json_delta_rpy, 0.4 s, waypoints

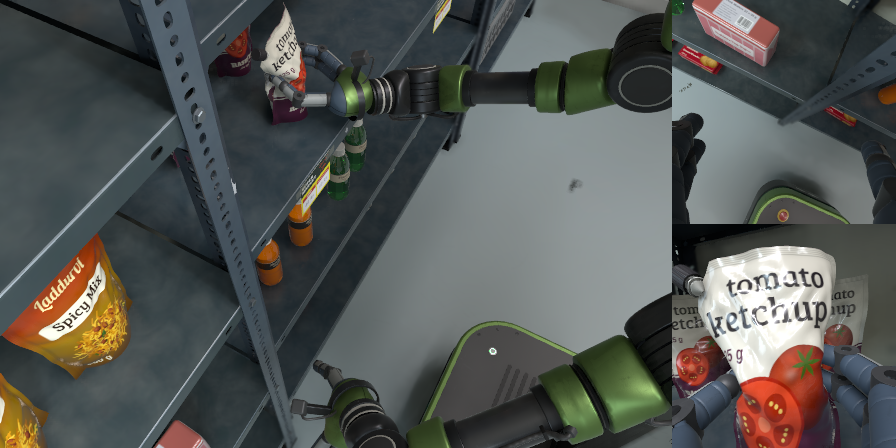R 676 -71 1026, 97 17 19, 17 -98 0, 43, tips 0 -31 145, 12 29 146, -12 28 147. L 388 349 804, 50 6 -86, 34 -93 13, 126, tips 0 75 145, 12 -74 147, -12 -74 147. Camera 249 526 1665, 27 -48 -84, -87 -49 0

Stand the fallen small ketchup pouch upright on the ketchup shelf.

{"right": {"position": {"x": -14.9, "y": -2.3, "z": -4.9}, "rotation": {"roll": 0.1, "pitch": 0.0, "yaw": 0.0}, "grip": 0.22, "thumb": {"thumb_x": 0.0, "thumb_y": 7.8, "thumb_z": -0.9}, "index": {"index_x": 0.0, "index_y": -5.0, "index_z": 0.0}, "middle": {"middle_x": 0.0, "middle_y": -7.8, "middle_z": -1.8}}, "left": {"position": {"x": -0.2, "y": 0.2, "z": 0.0}, "rotation": {"roll": 0.0, "pitch": -0.1, "yaw": 0.0}}}
